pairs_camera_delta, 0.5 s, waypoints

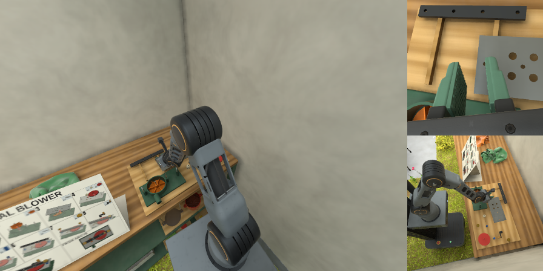R -241 130 768, -63 16 76, 62 -50 61, 25. Base. Camera 737, 0 -74 -67

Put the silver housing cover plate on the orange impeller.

position x=+10 y=-26 z=+94 rotation rx=-6.4 ry=+12.3 rz=+4.9 | base forward=+0 left=+0 turn_left=+0.0
